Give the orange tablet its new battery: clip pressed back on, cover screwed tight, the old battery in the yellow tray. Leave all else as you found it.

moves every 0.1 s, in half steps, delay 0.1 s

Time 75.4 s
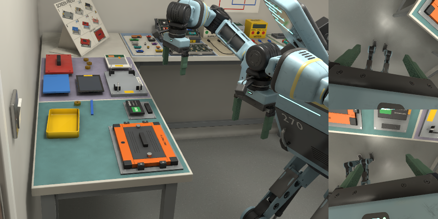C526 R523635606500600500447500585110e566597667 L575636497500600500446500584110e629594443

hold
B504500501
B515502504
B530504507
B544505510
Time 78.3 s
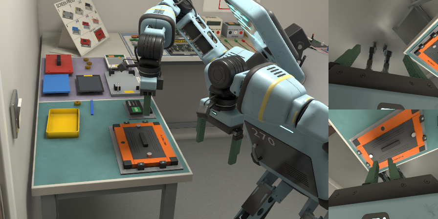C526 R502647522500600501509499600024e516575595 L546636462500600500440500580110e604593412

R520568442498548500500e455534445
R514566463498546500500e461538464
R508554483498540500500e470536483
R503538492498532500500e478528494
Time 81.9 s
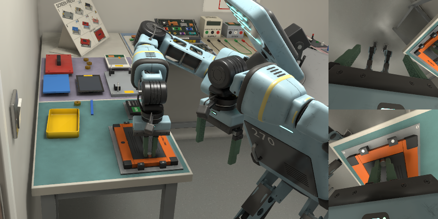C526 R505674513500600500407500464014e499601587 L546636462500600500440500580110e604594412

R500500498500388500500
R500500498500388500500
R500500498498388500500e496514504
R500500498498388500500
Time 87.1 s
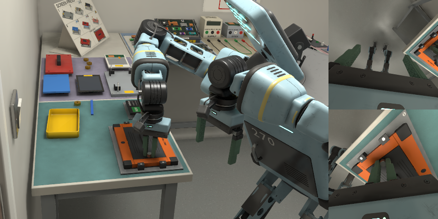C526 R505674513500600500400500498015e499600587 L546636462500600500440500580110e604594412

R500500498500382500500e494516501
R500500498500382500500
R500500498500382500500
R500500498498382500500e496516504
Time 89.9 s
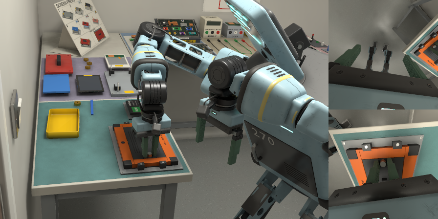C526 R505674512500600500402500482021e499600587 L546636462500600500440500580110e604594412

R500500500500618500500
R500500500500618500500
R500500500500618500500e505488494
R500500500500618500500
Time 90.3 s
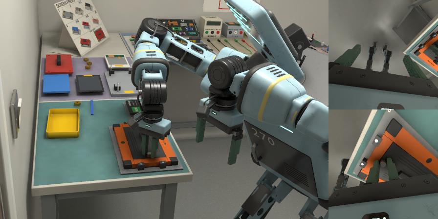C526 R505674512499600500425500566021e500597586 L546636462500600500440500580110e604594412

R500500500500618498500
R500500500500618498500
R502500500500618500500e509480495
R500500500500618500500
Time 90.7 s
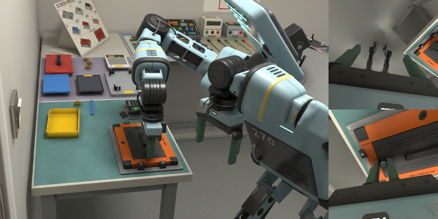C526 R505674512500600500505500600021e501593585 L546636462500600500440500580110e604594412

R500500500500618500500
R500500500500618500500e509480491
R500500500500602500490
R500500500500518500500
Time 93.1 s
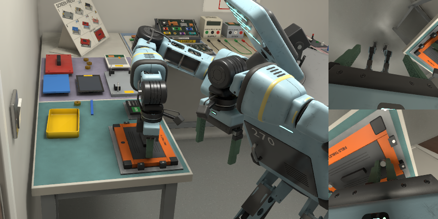C526 R505674512500600500524500403015e497606588 L546636462500600500440500580110e604593412

R500500498498382500500
R500500498500382500500e496514502
R500500500500390500500
R500500500498432500500
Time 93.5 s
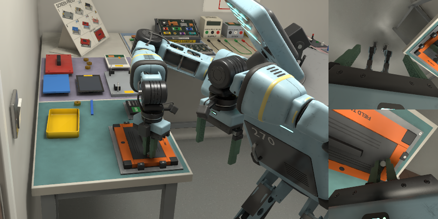C526 R505674512500600501590500456015e496608588 L546636462500600500440500580110e604593412

R500500500498476500500
hold
hold
R500500500500550500510
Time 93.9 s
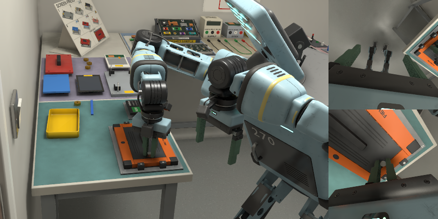C526 R505674512500600500594500466015e496608588 L546636462500600500440500580110e604593412

R500500500500600500506e502492498
R500500500500618500500
R500500500500618500500
R500498500500618500500e502492498
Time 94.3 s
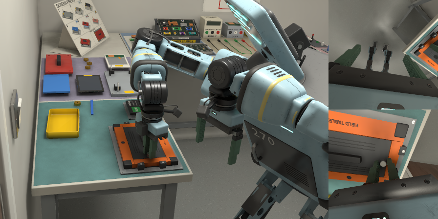C526 R505674512499600500539500408021e497606588 L546636462500600500440500580110e604593412

R500500500500618498500
R500500500500618498500
R500498500500618500500e504486496
R500500500500618500500
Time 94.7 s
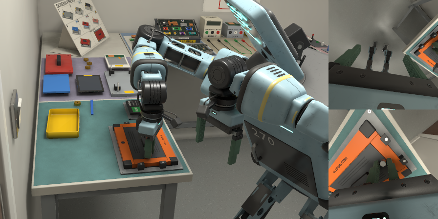C526 R505674512500600500453500412021e498603588 L546636462500600500440500580110e604594412

R500500500500618500500e502492496
R500500500500618500500
R500500500500618498500
R500500500500618498500
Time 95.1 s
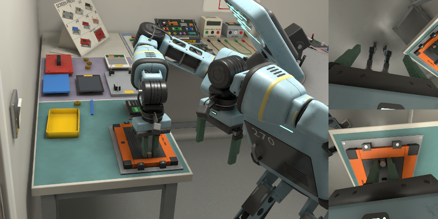C526 R505674512500600500402500482021e499601587 L546636462500600500440500580110e604593412

R500500500500618500500e505488494
R500500500502618500500
R500500500500618500500
R500500500500618500500e506484497
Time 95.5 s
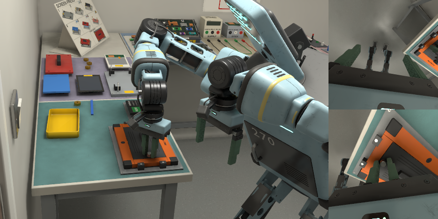C526 R505674512499600500425500566021e500597586 L546636462500600500440500580110e604594412

R502500500500618500500
R500500500500618500500
R500500500500618500500e506484497
R500500500500618500500
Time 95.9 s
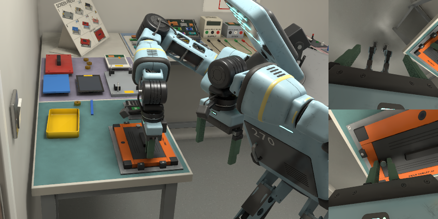C526 R505674512499600500505500600021e501593585 L546636462500600500440500580110e604594412

R500500500500618500500
R500500500500618500500
R500500500500602500490e509484495
R500500500500518500500
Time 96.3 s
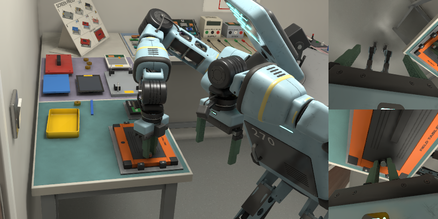C526 R505674512500600500578500562018e504588583 L546636462500600500440500580110e604594412

R500500500500430500500
R498500500498390500500
R498500500498382500500
R498500500500382500495e489524509
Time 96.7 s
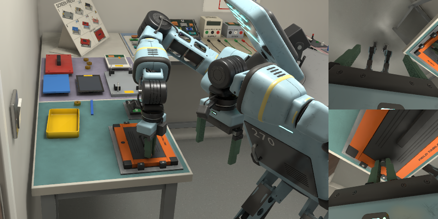C526 R505674512500600500521500598015e502592584 L546636462500600500440500580110e604594412

R498500500500382500500
R498500498500382500500
R498500498500382502500
R498500498498382502500e491522507
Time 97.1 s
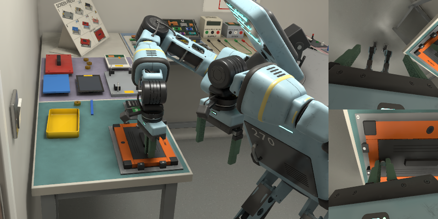C526 R505674513500600501437500577014e500596586 L546636462500600500440500580110e604594412

R498500498498382500500
R498500498500380500500
R498500498500382500500e494518503
R498500498498382500500
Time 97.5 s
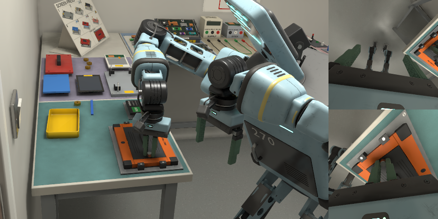C526 R505674513500600501400500499014e499600587 L546636462500600500440500580110e604594412

R500500498498382500500
R500500498500382500500
R500500498500382500500e494518501
R500500498498382500500
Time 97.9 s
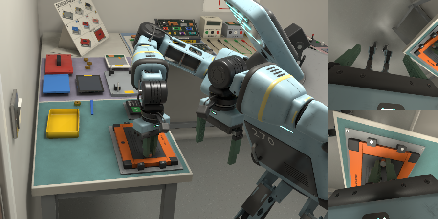C526 R505674513499600500439500421014e498603587 L546636462500600500440500580110e604593412

R500500498498382500500
R500500498500382500500e496514500
R500500498500382500500
R500500498500382500500
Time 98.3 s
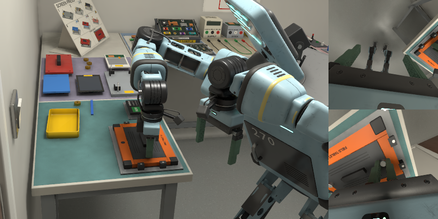C526 R505674512500600500535500406014e497606588 L546636462500600500440500580110e604594412

R500500498500382500500e496514502
R500500498498382500500
R500500500498390500500
R500500500500432500500
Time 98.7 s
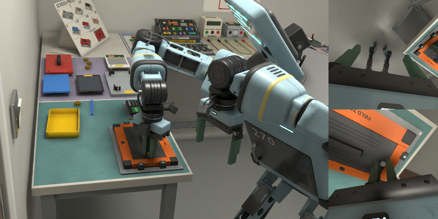C526 R505674512500600500590500456015e496608588 L546636462500600500440500580110e604593412

R500500500500476500500
hold
hold
R500500500500550500510
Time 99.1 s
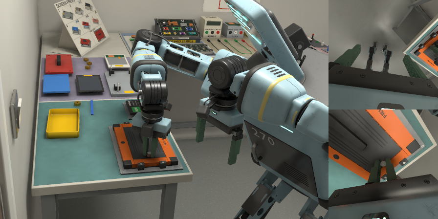C526 R505674512500600500594500466015e496608588 L546636462500600500440500580110e604594412

R500500500500600500505e502494498
R500500500500616500500
R500500500500618500500e502492498
R500498498500618500500
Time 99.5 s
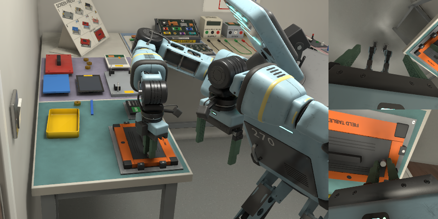C526 R505674512499600500539500408020e497606588 L546636462500600500440500580110e604594412

R500500500500618498500
R500500500500618500500e502492500
R500502500500618500500
R500500500500618500500
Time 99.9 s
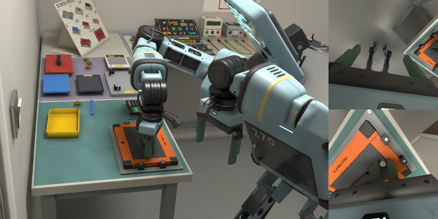C526 R505674512500600500453500412020e498604587 L546636462500600500440500580110e604594412

R500500500500618500500e504486498
R500500500500618500500
R500500500500618500500e502492498
R500500500500618498500
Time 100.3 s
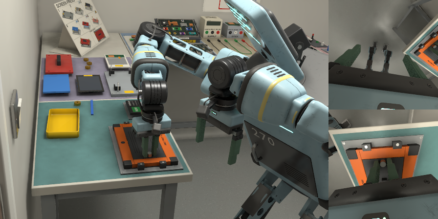C526 R505674512499600500402499482020e498601587 L546636462500600500440500580110e604594412

R500500500500618498500
R500500500500618500500
R502500500500618500500e504488496
R500500500500618500500
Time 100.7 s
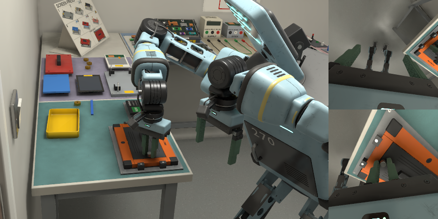C526 R505674512500600500425500566020e500598586 L546636462500600500440500580110e604594412

R500500500500618500500
R500500500500618500500
R500500500500618498500e507484495
R500500500500618498500
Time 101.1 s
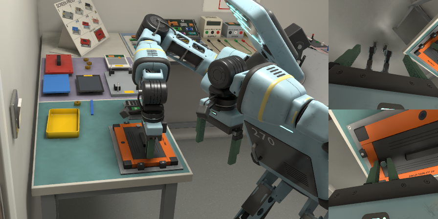C526 R505674512500600500505500600020e501593585 L546636462500600500440500580110e604593412

R500500500500618500500
R500500500500618500500e511478493
R500500500500602500480
R500500500500520500500
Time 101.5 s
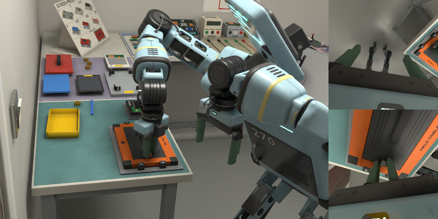C526 R505674512500600500578500562017e503589583 L546637462500600500440500580110e604594412

R500498500500432500500
R500498500500394500500e489524509
R498498500500388502500
R498498500500386500500
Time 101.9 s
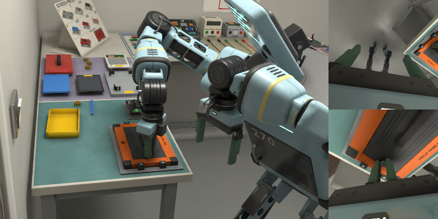C526 R505674512500600500524500597014e502592584 L546636462500600500440500580110e604594412

R498498498500386500500e489524507
R498498498498386500500
R498498498498386500500
R498498498500386502500
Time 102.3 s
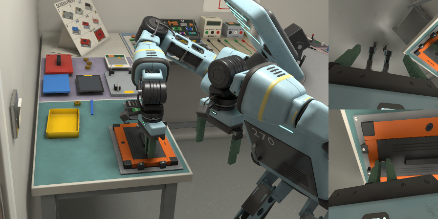C526 R505674512500600500441500581014e500597586 L546636462500600500440500580110e604594412

R498498498498386502500
R498498498498386500500e493520505
R498498498500386500500
R498498498498388500500
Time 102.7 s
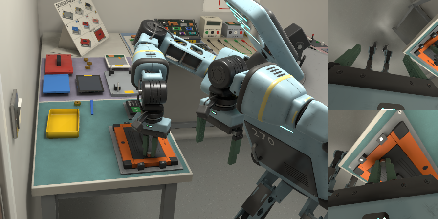C526 R505674513500600501400500508014e499600587 L546636462500600500440500580110e604594412

R500498498498388500500e496516504
R500500498500386500500
R500500498500386500500
R500500498498386500500e496514504
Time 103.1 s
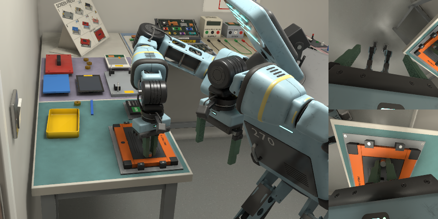C526 R505674513500600500429500429014e498603587 L546636462500600500440500580110e604594412

R500500498498386500500
R500500498500386500500
R500500498500386500500e496514502
R500500498498386500500
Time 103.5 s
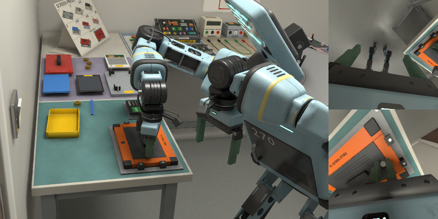C526 R505674512500600501508501400014e497605587 L546637462500600500440500580110e604594412

R500500498498386500500
R500500500500386500500e496516502
R500500500500386500500
R500496500500388500500
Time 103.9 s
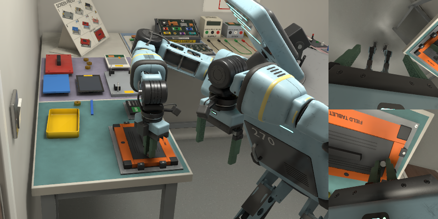C526 R505674512500600500581500442014e496608588 L546636462500600500440500580110e604593412

R500494500500396500500
R500494500500434500500
R500498500500476500500
hold
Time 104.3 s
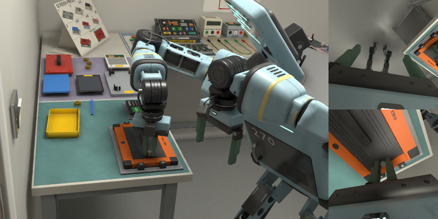C526 R505673512500600500599500489014e496608588 L546636462500600500440500580110e604593412

hold
R500488504500530500500e501500508
R499474514500560500500e506492521
R498472540500582500500e512496545
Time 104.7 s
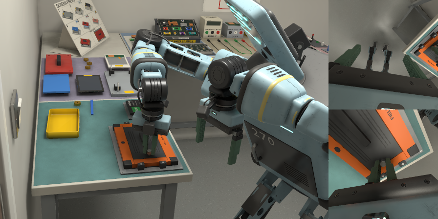C526 R505670514500600500594500467014e497607590 L546637462500600500440500580110e604594412

R497478568500598500500
R495484596500604500500
R493488612500604500500
R494492620500604500500
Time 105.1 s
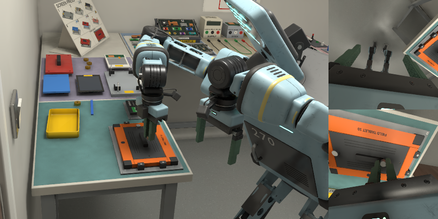C526 R503666533499600499545500411014e504610610 L546636462500600500440500580110e604594412

R494494624502604498500
R494496626502604498500
R491498628502604500500
R491498628502606500500
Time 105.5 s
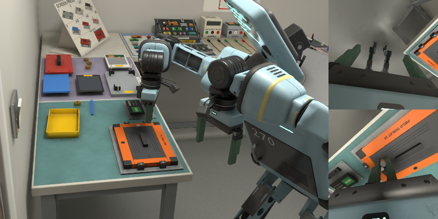C526 R502665561500600499468499405014e520626634 L546636462500600500440500580110e604594412

R492500626502606500500e586588563
R492502626502604500500e589576551
R494504626502604498500e596548548
R494506620502604498500e598510546
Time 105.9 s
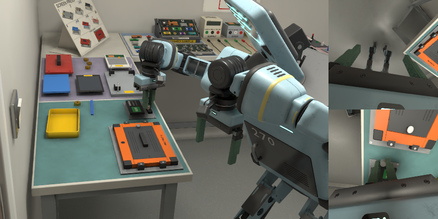C526 R501666588500600499410499457014e540643647 L546636462500600500440500580110e604594412

R493508610502606500500e593476539
R493508592502606500500e581458532
R495508572502602500500e558468520
R495514548502588500500e535486509
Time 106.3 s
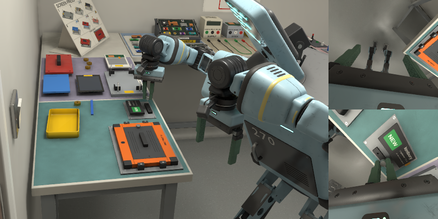C526 R500668608500600500406500535014e557637654 L546636462499600500440500580110e604593412

R497518528500570500500
R499512514500540500500
hold
hold
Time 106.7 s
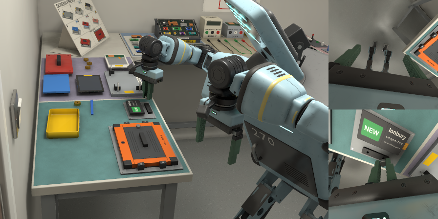C526 R500670612500600500423500564014e560637654 L546636462500600500440500580110e604594412

hold
R502516500
R504530502
R504530502
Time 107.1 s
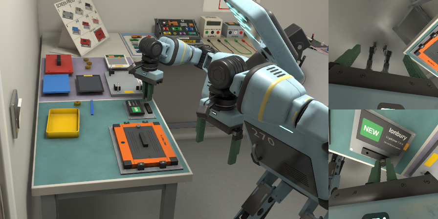C526 R500674612500600500423500564014e562638654 L546636462500600500440500580110e604594412

R502524500
R500516500
R500508500
R500504500
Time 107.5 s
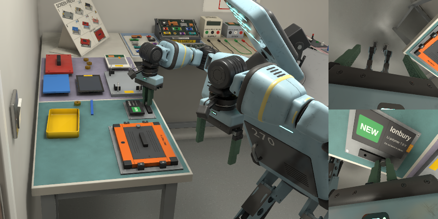C526 R500677613500600500423500564014e563638655 L546636462500600500440500580110e604594412

hold
hold
R500502500500500500510
R500502500500500500509
hold
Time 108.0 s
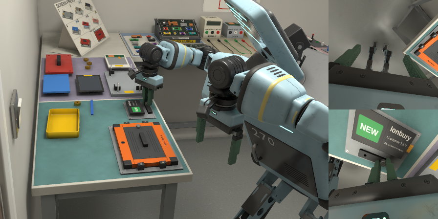C526 R500678613500600500423500564023e563638655 L546636462500600500440500580110e604594412

hold
R500492500
R500476500
R497464486500512500500
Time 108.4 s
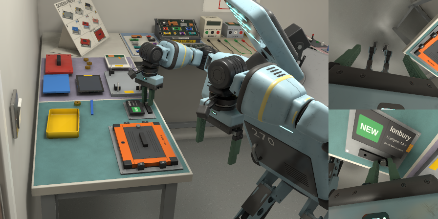C526 R500675613500600500423500564023e562638655 L546636462500600500440500580110e604594412

R496460459500532500500
R493464431500550500500
R489472410500564500500
R488480396498570500500e412472473
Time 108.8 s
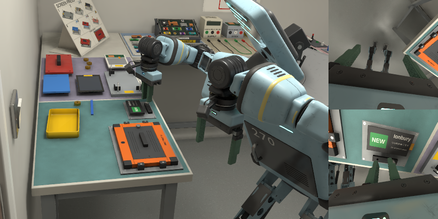C526 R499667599500600501449499586023e550635652 L546636462500600500440500580110e604594412

R489488390498572500500e407470463
R489492390498574500500e404474454
R486496394498576500500
R488500400498578500500
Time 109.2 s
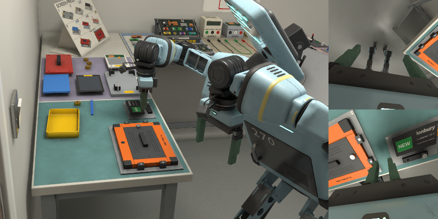C526 R496665575500600500503500600023e529629642 L546636462500600500440500580110e604593412

R491502413498580500500
R493506431498578500500
R495510453500568500500
R497514474500552500500
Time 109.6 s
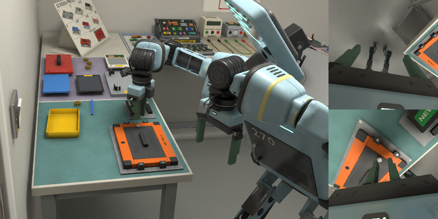C526 R494667559500600501556500583023e516626631 L546636462500600500440500580110e604594412

R499508490498528500500
R500502498
R500500500
hold
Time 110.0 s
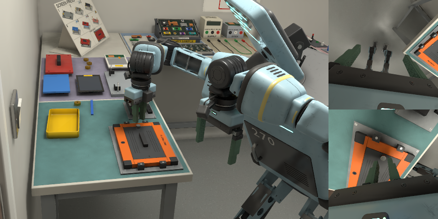C526 R494668558500600500566500575023e516626631 L546636462500600500440500580110e604594412

R500504500500510500500
R500516502500546500500
R498526502500578500500
R498526502500592500500
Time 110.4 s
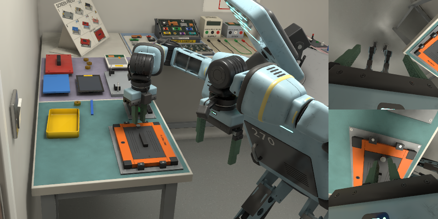C526 R494671558500600500586500551023e516627631 L546636462500600500440500580110e604594412

R500522500500586500500
R500516500500552500500
R500508500500518500477
hold
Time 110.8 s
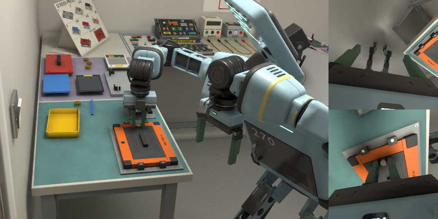C526 R493674558500600500599500512021e516627631 L546636462500600500440500580110e604594412

hold
hold
R500502500500488500500
R500502500500448500500
